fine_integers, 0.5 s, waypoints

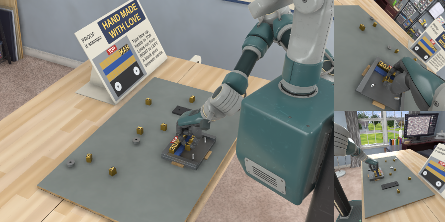R 389 -38 50, 3 -1 -100, 96 29 2, 6, tips 16 32 124, 16 61 125, 6 44 65, -10 41 58, -22 41 52. Camera -283 707 885, 59 -57 -58, -70 -72 0
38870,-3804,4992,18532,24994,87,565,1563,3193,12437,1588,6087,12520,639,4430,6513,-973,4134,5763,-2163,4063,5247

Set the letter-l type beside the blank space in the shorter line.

38869,-3846,4983,18580,24927,203,726,1558,3013,12440,1575,6270,12533,627,4426,6581,-987,4058,5848,-2126,4054,5297
